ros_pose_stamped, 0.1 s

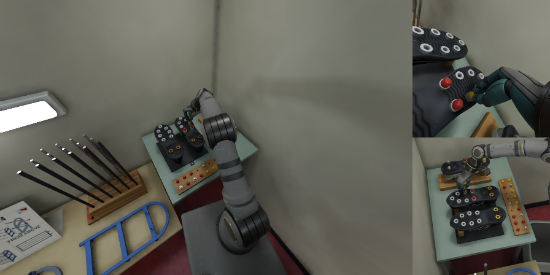R 635 31 950, 0 0 -100, 82 57 0, 2, tips 13 31 105, 20 45 106, 6 47 106. Base. Camera 15 134 1490, 63 -21 -75, -32 -95 0
pose: {position: {x: 0.6347, y: 0.0312, z: 0.9500}, orientation: {x: 0.463, y: 0.886, z: 0.002, w: 0.000}}
gripper: {position: 0.0024}
thumb: {thumb_x: 0.0129, thumb_y: 0.0308, thumb_z: 0.1045}
index: {index_x: 0.0202, index_y: 0.0450, index_z: 0.1062}
middle: {middle_x: 0.0055, middle_y: 0.0467, middle_z: 0.1059}
base: {forward: 0.0000, left: 0.0000, turn_left: 0.000}

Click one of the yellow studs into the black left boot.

pose: {position: {x: 0.6347, y: 0.0318, z: 0.9447}, orientation: {x: 0.463, y: 0.886, z: 0.001, w: 0.000}}
gripper: {position: 0.0000}
thumb: {thumb_x: 0.0129, thumb_y: 0.0358, thumb_z: 0.1045}
index: {index_x: 0.0201, index_y: 0.0416, index_z: 0.1051}
middle: {middle_x: 0.0055, middle_y: 0.0461, middle_z: 0.1057}
